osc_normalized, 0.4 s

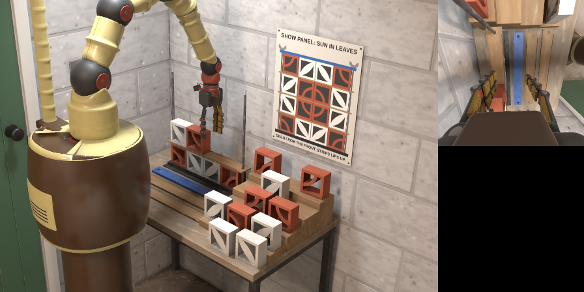R 614 82 271, 0 0 -100, -100 -9 0, 69. Base. Camera -917 -1638 1255, 61 67 -41, 74 -67 1

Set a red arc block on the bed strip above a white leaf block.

[-0.148, -0.545, -0.040, 0.000, 0.000, 0.000, -0.04, 0.000, 0.000, 0.000]
